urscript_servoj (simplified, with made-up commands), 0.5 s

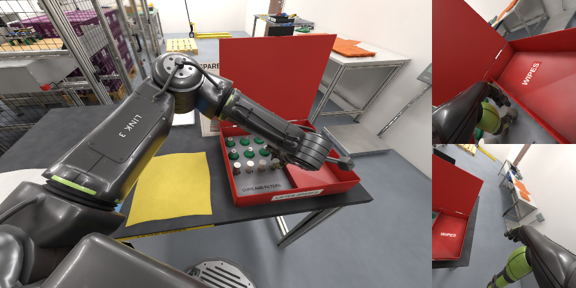R joints -12 132 42 79 119 -81 17, 454 -366 434, 0 0 -100, 100 0 0, 96, tips 15 -12 123, 21 106 124, 4 106 125, -13 107 122, -28 104 102. L joints 105 -1 -110 96 63 -85 105, 477 -56 57, 6 15 -99, -99 -10 -8, 15, tips 15 -28 124, 24 -58 125, 6 -59 126, -10 -43 56, -22 -42 51. Torso joints 365. Base. Head 20 46. Camera 98 25 485, 65 24 -72, 34 -94 0
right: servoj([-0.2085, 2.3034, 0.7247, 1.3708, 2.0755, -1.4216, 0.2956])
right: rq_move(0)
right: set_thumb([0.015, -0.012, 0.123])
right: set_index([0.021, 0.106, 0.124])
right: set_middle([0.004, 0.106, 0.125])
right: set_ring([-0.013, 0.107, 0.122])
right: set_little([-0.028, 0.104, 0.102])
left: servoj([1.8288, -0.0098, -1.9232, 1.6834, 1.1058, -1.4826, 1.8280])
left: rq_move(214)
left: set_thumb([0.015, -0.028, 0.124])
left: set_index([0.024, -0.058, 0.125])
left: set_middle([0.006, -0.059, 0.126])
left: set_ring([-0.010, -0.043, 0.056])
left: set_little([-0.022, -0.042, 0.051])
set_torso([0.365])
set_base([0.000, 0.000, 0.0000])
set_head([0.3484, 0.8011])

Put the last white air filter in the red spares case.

left: servoj([1.8266, -0.0107, -1.9246, 1.6793, 1.1056, -1.4804, 1.8254])
left: rq_move(201)
left: set_thumb([0.015, -0.025, 0.124])
left: set_index([0.025, -0.062, 0.125])
left: set_middle([0.007, -0.063, 0.126])
left: set_little([-0.021, -0.041, 0.052])
set_base([0.000, 0.000, 0.0001])
set_head([0.3459, 0.8008])
